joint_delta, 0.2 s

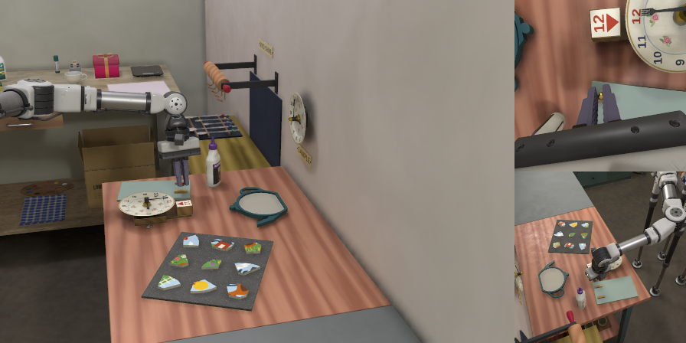R joints -73 82 95 71 83 81 84, 742 323 54, 4 -22 -98, -99 -16 0, 9. Torso joints 631. Base. Camera 549 -1207 744, 24 89 -39, 97 -26 1

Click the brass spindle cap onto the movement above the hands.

R426525498642501494348491 B500500500
